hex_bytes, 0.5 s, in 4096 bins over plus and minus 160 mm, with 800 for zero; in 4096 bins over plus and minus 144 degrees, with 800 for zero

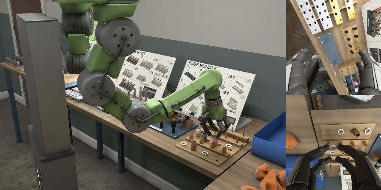R 295 559 1046, 21 95 21, -70 0 71, 20, tips 18 -18 147, 18 18 147, -18 13 145, -18 -13 145. L -257 460 1660, 0 100 0, 92 0 40, 126, tips 18 74 147, 18 -74 147, -18 -74 147, -18 74 147. Base. Camera 1529, 0 35 93, 100 0 0

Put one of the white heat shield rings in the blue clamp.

741E517B9800800800F518008008008008008008008008008008008008047FF802800800800000800800800800800800800800800800800800800800800
